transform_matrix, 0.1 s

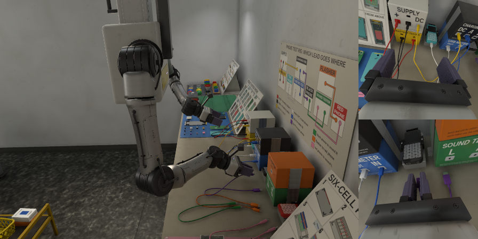R 426 -56 53, 90 3 -44, 3 -100 -1, 11. L 325 277 167, 90 -1 -43, -1 -100 0, 94. Base. Camera 218 -995 681, -8 93 -37, 100 6 -6
right matrix: 0.444 0.035 0.896 0.426 0.011 -0.999 0.034 -0.056 0.896 -0.006 -0.444 0.053; gripper: 0.011
left matrix: 0.433 -0.010 0.902 0.325 -0.004 -1.000 -0.009 0.277 0.902 0.001 -0.433 0.167; gripper: 0.094
base: 0.000 0.000 0.000

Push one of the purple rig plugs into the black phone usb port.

right matrix: 0.444 -0.009 0.896 0.439 -0.009 -1.000 -0.005 -0.030 0.896 -0.006 -0.444 0.056; gripper: 0.000
left matrix: 0.432 -0.010 0.902 0.325 -0.003 -1.000 -0.010 0.277 0.902 0.001 -0.432 0.167
